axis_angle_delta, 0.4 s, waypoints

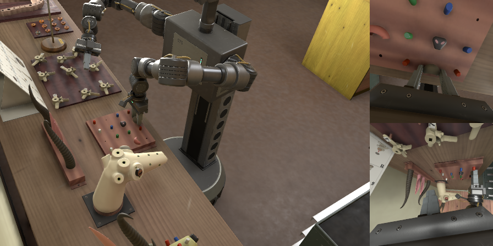R 478 -300 182, 54 67 -51, -84 46 -30, 0. L 402 -14 37, 0 0 -100, -19 -98 0, 41. Base. Camera 1165 901 1162, -56 -46 -68, -72 68 13

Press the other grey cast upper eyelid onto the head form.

right position: 0.0 0.0 0.0; gripper: 0.0
left position: 0.0 0.1 2.2; rotation: -0.54 -0.08 -0.84 1.2; gripper: 3.2
base: 0.0 0.0 0.0
